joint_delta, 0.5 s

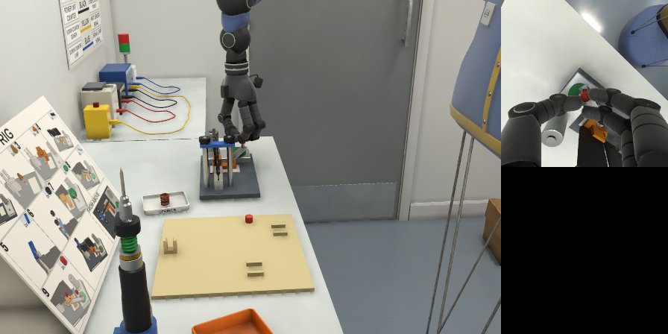R joints 107 51 -122 117 -68 3 24, 649 -312 69, -3 2 -100, -64 77 4, 3, tips 0 -15 159, 15 15 161, -15 7 158. Torso joints 687. Camera 622 989 520, 0 -93 -38, -100 0 -1

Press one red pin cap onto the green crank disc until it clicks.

R495500499498503496499497t500504498i500493497m500500500
